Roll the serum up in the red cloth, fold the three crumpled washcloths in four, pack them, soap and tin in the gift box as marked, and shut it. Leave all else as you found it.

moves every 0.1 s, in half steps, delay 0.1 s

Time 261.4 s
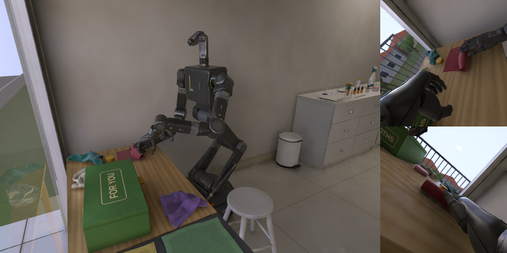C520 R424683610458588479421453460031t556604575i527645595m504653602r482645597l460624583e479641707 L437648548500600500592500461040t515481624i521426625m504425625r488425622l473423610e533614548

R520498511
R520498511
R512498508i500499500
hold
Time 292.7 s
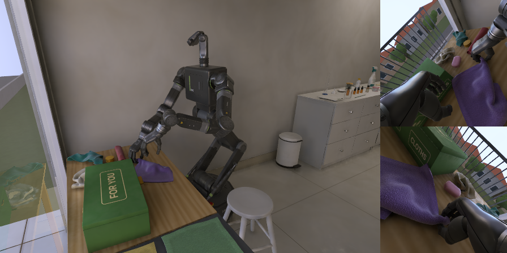C520 R416675570499600500432500427009t517541620i521562623m504566624r488567622l472569610e450623665 L448636521501600500600499503040t515480624i521426625m504426625r487425622l472423610e543608541

Rt500505499i500495499m500495500r500496500l500495500
Ri500494499r500495500l500495500
Rt500506498i500493498m500496499
Rt500507498i500493498r500497500l500497500
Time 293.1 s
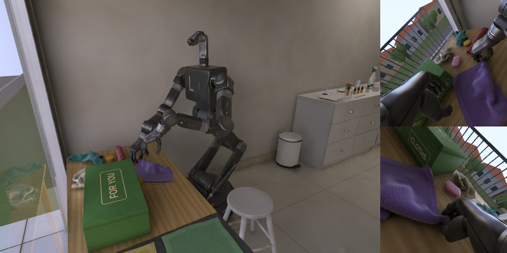C520 R416675570499600500432500427003t517543620i521561624m504561624r488561622l472563610e450623665 L448636521501600500600499503040t515480624i521426625m504426625r487425622l472423610e543608541

Rt501510496i500491497m500496499r500498500
Rt501514494i499488496m500496499r500498500l500498500
Rt501515493i499487496m500496499r500498500
Rt501516493i499486496r500498500l500498500
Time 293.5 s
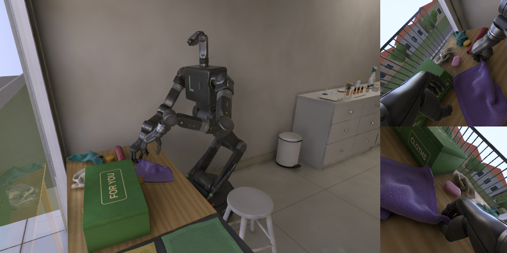C520 R416675570499600500432500427000t517544620i520561624m504556623r488558622l472560610e450623665 L448636521501600500600499503040t515480624i521426625m504426625r487425622l472423610e543608541

Rt502517492i500485495m500497499r500498500
Rm500496499r500498500l500498500
Rt502518491i500484494r500498500l500498500
Rr500498500
Rm501496499l500498500
Rt501518491i498483494
hold
Rt501519491r500499500
Ri499483494m500496499
